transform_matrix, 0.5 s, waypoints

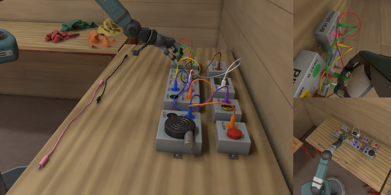R 691 -417 108, 24 -78 -57, 97 24 7, 0, tips 18 36 106, 18 57 107, 6 45 63. Base. Camera -84 -1176 481, 55 70 -46, 79 -61 0
matrix: -0.081 0.967 0.241 0.691 0.573 0.244 -0.783 -0.417 -0.816 0.075 -0.574 0.108; gripper: 0.000; thumb: 0.018 0.036 0.106; index: 0.018 0.057 0.107; middle: 0.006 0.045 0.063
base: 0.000 0.000 0.000

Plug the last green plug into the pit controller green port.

matrix: -0.091 0.967 0.238 0.690 0.563 0.247 -0.789 -0.417 -0.821 0.062 -0.567 0.083; thumb: 0.018 0.043 0.102; index: 0.019 0.051 0.104
